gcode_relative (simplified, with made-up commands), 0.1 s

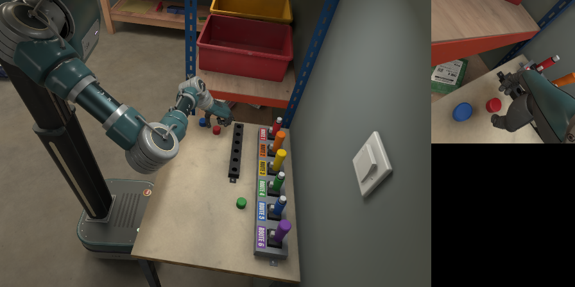R 483 74 48, 0 0 -100, 95 31 0, 50, tips 15 14 124, 24 79 126, 7 79 126, -10 40 66, -21 39 60. Base. Camera 442 -678 786, 4 66 -75, 100 2 7

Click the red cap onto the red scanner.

G91 G1 X-0.1 Y0.1 Z-7.3 A0.0 B0.0 C0.0 S41.3
M100 (index) 0.0 -1.2 0.0
M100 (middle) 0.0 -1.2 0.0
